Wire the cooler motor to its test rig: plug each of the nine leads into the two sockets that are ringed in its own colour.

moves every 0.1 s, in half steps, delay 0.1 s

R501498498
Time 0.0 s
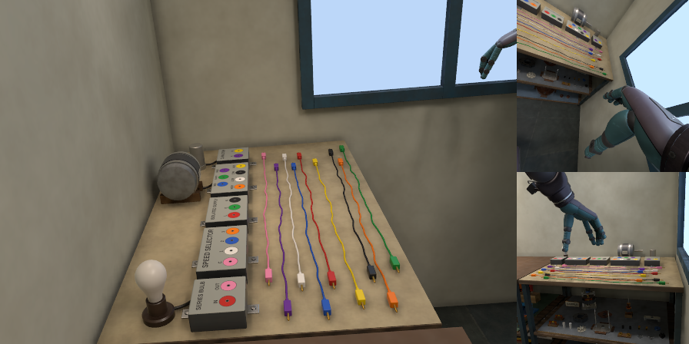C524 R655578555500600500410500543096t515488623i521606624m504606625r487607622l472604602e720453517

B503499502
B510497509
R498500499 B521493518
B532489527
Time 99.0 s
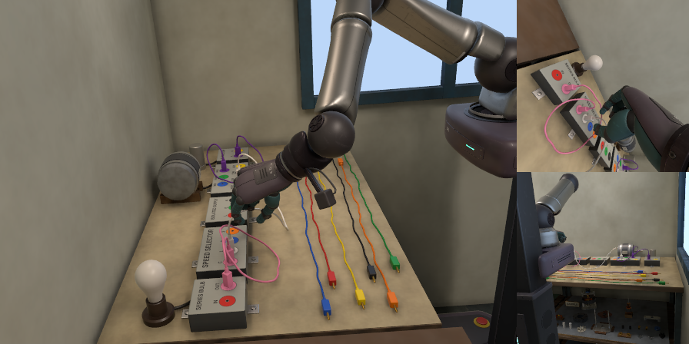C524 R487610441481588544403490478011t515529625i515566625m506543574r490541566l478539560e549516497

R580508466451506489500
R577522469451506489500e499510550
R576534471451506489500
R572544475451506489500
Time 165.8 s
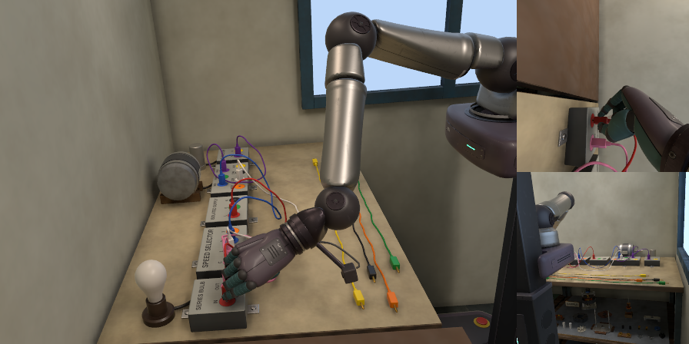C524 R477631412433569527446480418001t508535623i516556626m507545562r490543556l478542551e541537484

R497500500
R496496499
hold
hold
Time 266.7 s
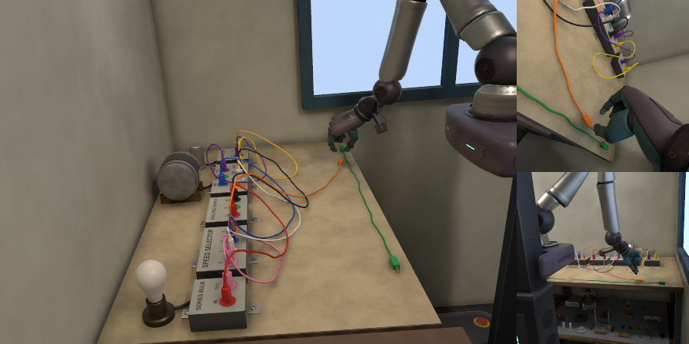C524 R549632580500589546400500502011t515529624i515565626m507544574r490540566l479539559e598499556

R496512505510506498500
R495524506518512497500
R493534508527516497500
R496542505535520496500
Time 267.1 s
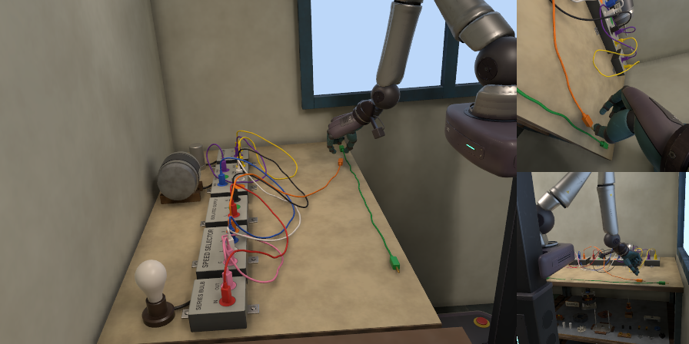C524 R549634581503586551400500506011t515529624i515565626m507544574r490540566l479539559e593501556

R497544503539522494500
R500542500538522493500
R501534498532518493500e418570485
R503524497522512496500
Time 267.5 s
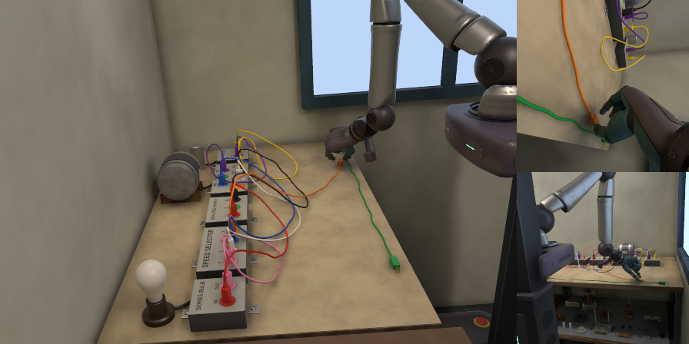C524 R548641582512574566402500517011t515529624i515565626m507544574r490540566l479539559e576511553

R504512498515508497500
hold
hold
R501500498
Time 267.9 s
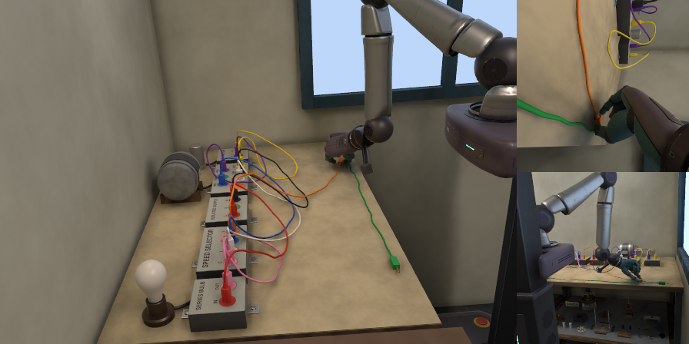C524 R549643582516568571402500522011t515529624i515565626m507544574r490540566l479539559e569518552

hold
hold
Rt500505500i501494500
hold
Ri501494500
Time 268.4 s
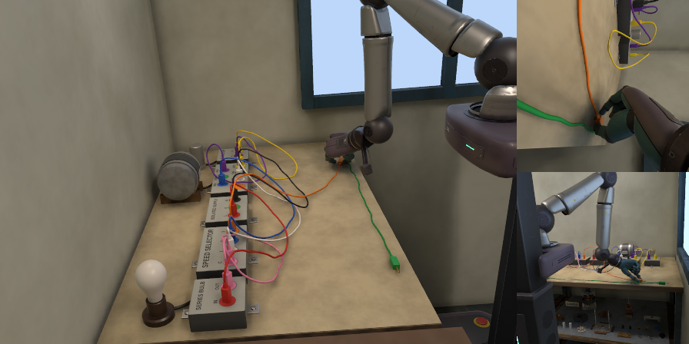C524 R549643582516568572402500522009t515529624i515564626m507544574r490540566l479539559e569518551

Rt500504500i501494500
Rt500501499i500498499
Rt501511496i502488495m500500499r500500499l500500499
Rt503522491i504478490m500500497r500500497l500500497
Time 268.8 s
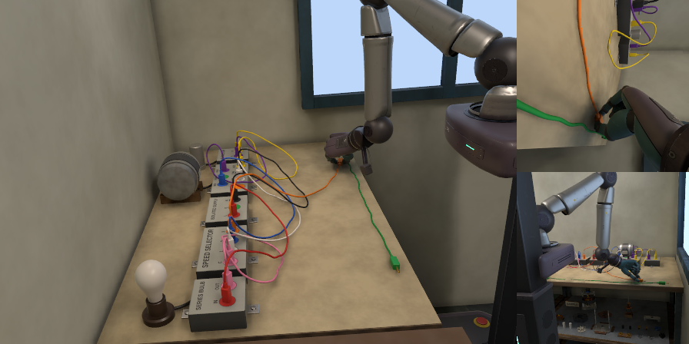C524 R549643582516568572402500522004t515533624i516559626m507544574r490540566l479539559e569518551

Rt503529488i505473487l501500497
R500494500m500500497r500500497
R500486500499500502500m500500497r500500497l501501498
R495468496496502505500t504527488m500500497l500500498
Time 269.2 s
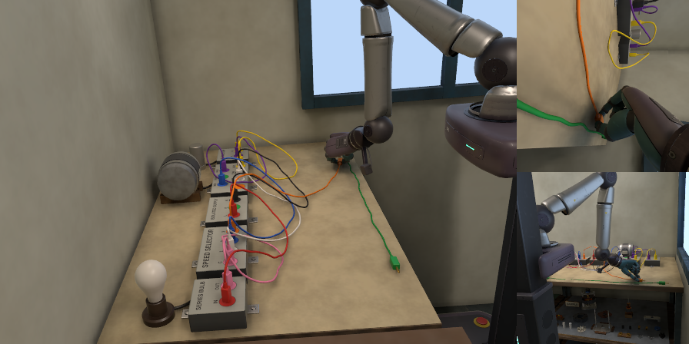C524 R549643582516568571402500522001t515535624i516557625m507544571r490540562l479539556e569518551

R488446490491508511500m500500497r500500497l500500498
R476426482484514518500m500500497r500500497l500500498
R463414473479518524500e554412465
R451410465475522529500i505473487m500500497r500501498l500501498
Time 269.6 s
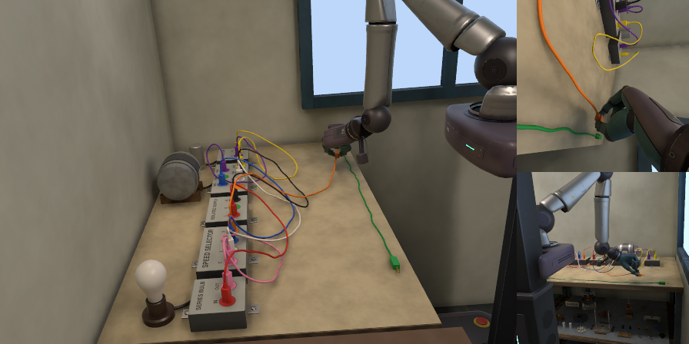C524 R547636581515572568403497525001t515535623i516558625m507544567r490540559l479540554e572510549

R442410460472524532500
R437414456471526533500m500500497r500501498
R433418452470526535500
R429424451470526535500m500501498r499501499l500501499
